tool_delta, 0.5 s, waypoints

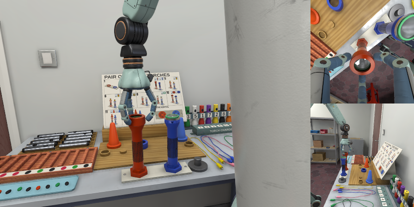R -64 152 560, 1 100 0, 49 0 -87, 58, tips 0 -37 146, 32 19 146, -32 19 147. Base. Camera 351, -1 19 98, 100 3 0

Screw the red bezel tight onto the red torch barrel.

R500500501500500508478t500518495i479488493m521488493 B500500500
